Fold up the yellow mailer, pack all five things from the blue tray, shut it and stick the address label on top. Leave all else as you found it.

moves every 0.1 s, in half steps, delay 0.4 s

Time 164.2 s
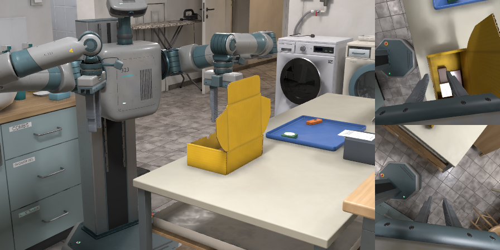C516 R429608624500600500484500401034e348564615 L534612660501600499577499436057e576554730

L611498615504510500500
L619500607502510500500
L627500599502510500500
L629500597502510498500e517526624
L631498595502510498500e509520616
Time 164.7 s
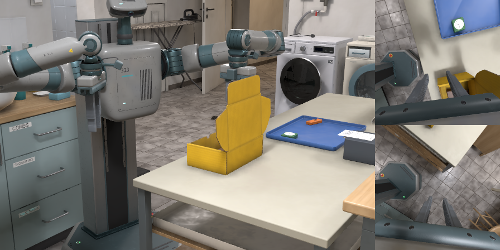C516 R429608624500600500484500401034e348564615 L550612687501600500574499432057e589556758

L629498595502510498500e503518610
L629498595502510498500e499520604
L629500595502510498500e495520596
L631500595502510496500
L629500595502510496500
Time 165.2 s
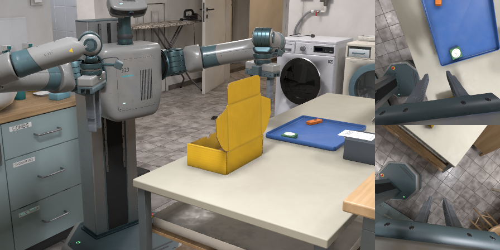C516 R429608624500600500484500401034e348564615 L575612706501600501569500427057e594561785

L629500595502510496500
L629502595502510498500
L629510593502510498500
L629520591502510498500e492514542
L629530589502510496500e492512536
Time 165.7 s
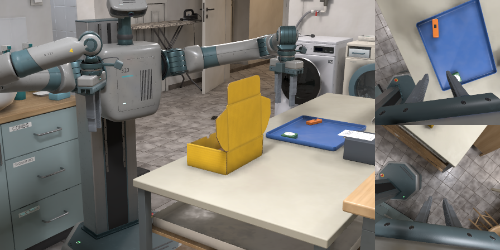C516 R429608624500600500484500401034e348564615 L601612725502600501563500423057e593565804

L621534583502510496500
L587526561
L550514535
L518504512500502496500
hold
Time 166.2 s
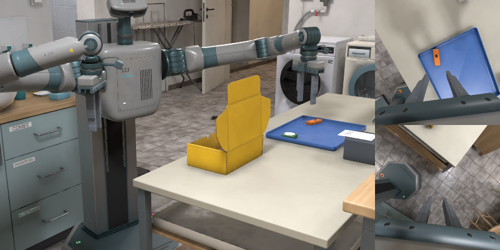C516 R429608624500600500484500401034e348564615 L627615743502600502558501418057e591568816

hold
hold
hold
hold
L496498498
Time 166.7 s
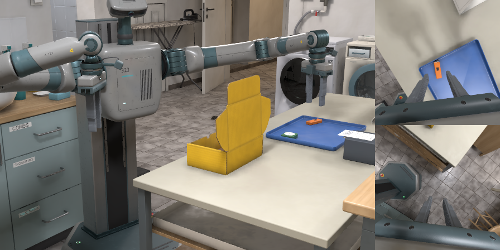C516 R429608624500600500484500401034e348564615 L636618749504600502555500417057e591570818

hold
hold
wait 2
L498534500500500500493
L498570500500498500500
L496596502
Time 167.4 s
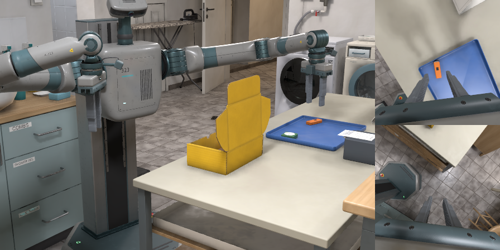C516 R429608624500600500484500401034e348564615 L636618748504600502555500417057e591570818

L498598502
L498578502500500500500
L498558502
L498532500
hold
hold
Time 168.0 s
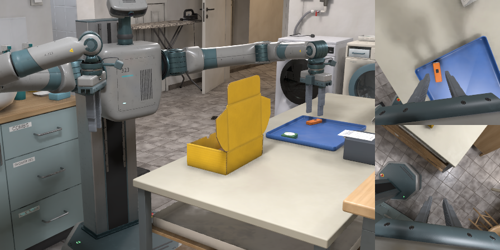C516 R429608624500600500484500401034e348564615 L636631748504600503556500417050e591574819

hold
L498498502
hold
hold
hold
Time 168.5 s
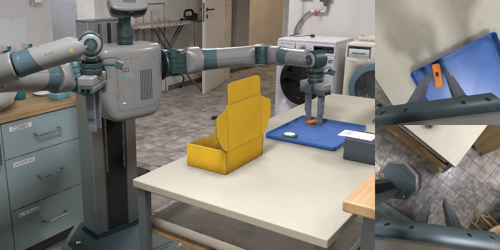C516 R429608624500600500484500401034e348564615 L636638748504600503556500417050e590576820

L498498502
hold
hold
L498498502500500500460
L498498502500500500460
L498498502500500500476
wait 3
L500478500
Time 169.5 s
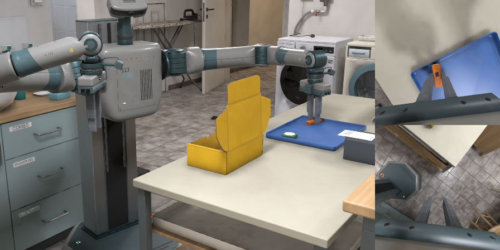C516 R429608624500600500484500401034e348564615 L635638748504600503556500417025e590576820

L500442500
L492408494500502500500
L478390482500506500500e504464480
L454398460500516498500e506462472
L427418433500530498500e508464462
L403440411502540500500
L389452399502544500500
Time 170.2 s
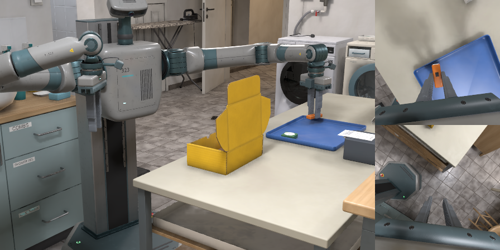C516 R429608624500600500484500401034e348564615 L635630748504600502556500417025e590575820

L383460395500546502500
L381466393500546502500
L379476395500548502500
L377486395500548502500e509478410
L377492395500548502500
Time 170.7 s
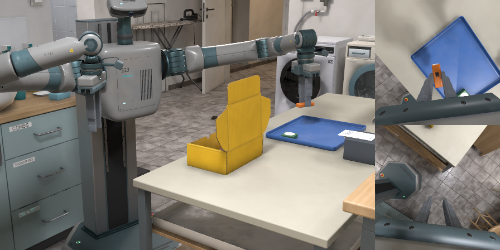C516 R429608624500600500484500401034e348564615 L620616733505600502536500407025e592568812

L377494393498546502500
L377496393498546502500
L377498393498546502500
L377500395500548500500e491486378
L377500395500548500500e485484376
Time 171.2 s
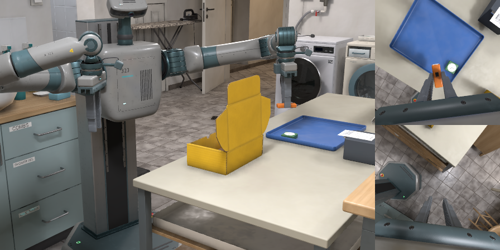C516 R429608624500600500484500401034e348564615 L596612712506600501504501400025e594564796

L377498393500548500500
L379500391498546502500
L389500383498544502500
L407504373498538502500
L423508361498534500500
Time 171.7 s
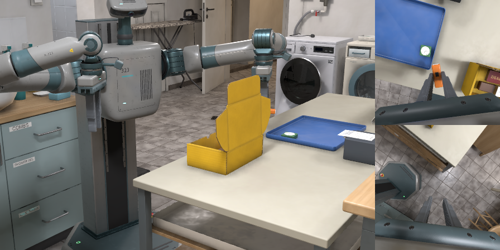C516 R429608624500600500484500401034e348564615 L572612691505600499472501404025e593561773

L436510353498530500500e436500359
L451510375498524500500
L471504420
hold
hold
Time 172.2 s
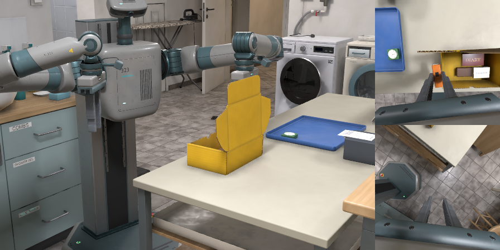C516 R429608624500600500484500401034e348564615 L552613666504600498447501415025e585560746

hold
hold
hold
hold
hold
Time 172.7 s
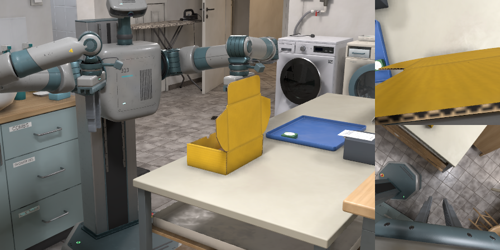C516 R429608624500600500484500401034e348564615 L547614652504600497440500420025e578560732

L502498504
hold
hold
hold
L500526504
L500554504
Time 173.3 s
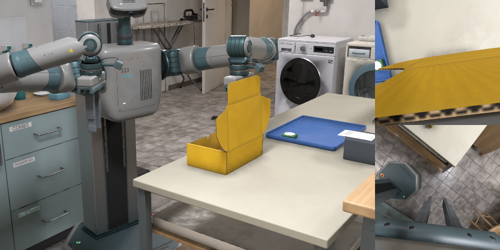C516 R429608624500600500484500401034e348564615 L547614652504600497440500420025e578560732

L500578504
L500584504
L500586504500502500500
L498584504
L500572504
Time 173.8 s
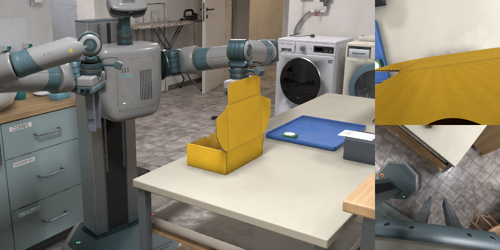C516 R428608624500600500484500401034e348564615 L547619653504600497440500420025e578561732

L500558504
L500536502
L500518502
hold
hold
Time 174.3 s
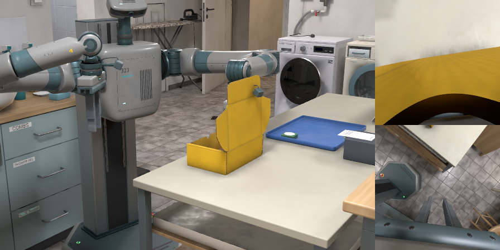C516 R429608624500600500484500401034e348564615 L547635653504600498439500421025e580571732

L500498504498500500510
hold
hold
L500498502500500500500
hold
hold
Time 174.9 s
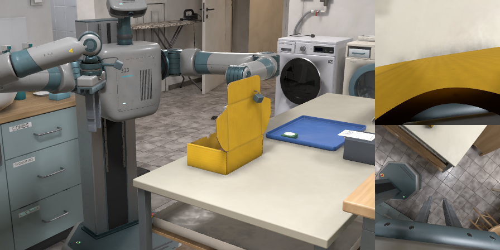C516 R429608624500600500484500401034e348564615 L547639653504600497439500421030e580574732

L500492502
L500456502
L500414502
L500380504
L502370512498496500500
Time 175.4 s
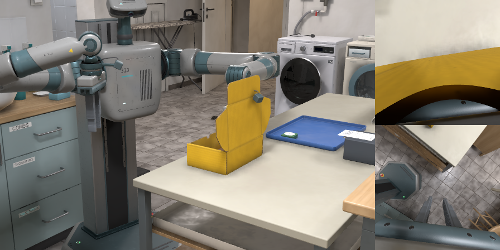C516 R429608624500600500484500401034e348564615 L547639653504600497439500421035e580574732

L512388546498480500500
L525416586500462498500e527448568
L539448626500446498500e543464600
L548470645500434498500e549476621
L567486635500424498500e545488620
